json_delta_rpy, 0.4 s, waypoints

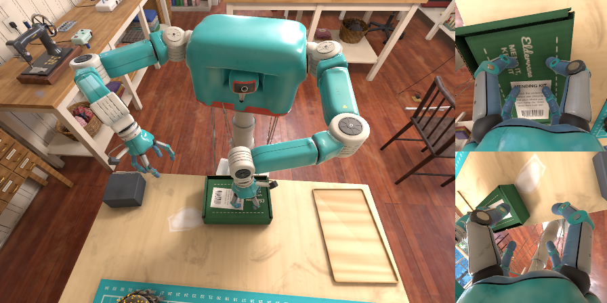R 482 -194 1118, 12 40 -91, -86 -41 -30, 85, tips 0 -50 123, 49 0 123, 0 49 123, -49 0 123. L 479 103 995, 2 14 -99, 64 76 12, 64, tips 0 39 123, 38 0 123, 0 -38 123, -38 0 123. Base. Camera 775 121 1683, -56 -16 -81, -24 97 -2

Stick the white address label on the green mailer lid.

{"right": {"position": {"x": 1.2, "y": 0.0, "z": 0.2}, "thumb": {"thumb_x": 0.0, "thumb_y": -0.5, "thumb_z": -0.5}, "index": {"index_x": -0.1, "index_y": 0.0, "index_z": 0.0}, "middle": {"middle_x": 0.0, "middle_y": 0.3, "middle_z": 0.0}, "ring": {"ring_x": -0.1, "ring_y": 0.0, "ring_z": -0.2}}, "left": {"position": {"x": -1.4, "y": 8.2, "z": 23.9}, "rotation": {"roll": 0.8, "pitch": 0.3, "yaw": 0.1}, "grip": 0.52, "thumb": {"thumb_x": 0.0, "thumb_y": 0.0, "thumb_z": -0.5}, "index": {"index_x": 0.3, "index_y": 0.0, "index_z": 0.0}, "middle": {"middle_x": 0.0, "middle_y": -1.7, "middle_z": 0.3}, "ring": {"ring_x": -2.0, "ring_y": 0.0, "ring_z": 0.3}}}
